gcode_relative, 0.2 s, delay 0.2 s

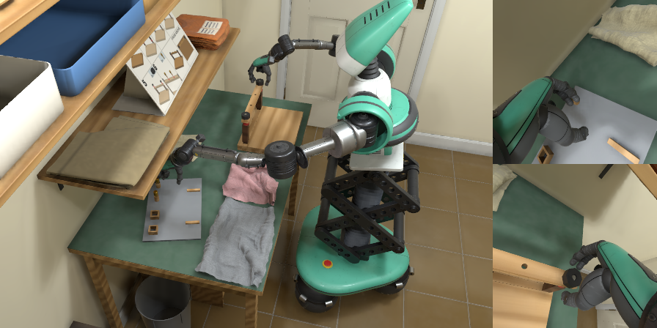R 504 -248 174, 1 1 -100, 97 -24 1, 49, tips 15 15 125, 24 79 126, 6 79 126, -10 40 66, -21 39 59. L 707 321 67, 0 0 -100, -96 26 0, 47, tips 15 -15 125, 23 -77 125, 6 -78 125, -10 -40 66, -21 -39 60. Base. Camera 133 1469 1286, 18 -72 -67, -97 -25 0

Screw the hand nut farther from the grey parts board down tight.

T1 G91 G1 X0.0 Y0.0 Z0.0 A-0.2 B-0.3 C15.8 S49.1
T2 G91 G1 X0.0 Y0.0 Z0.0 A0.0 B0.0 C0.0 S47.6
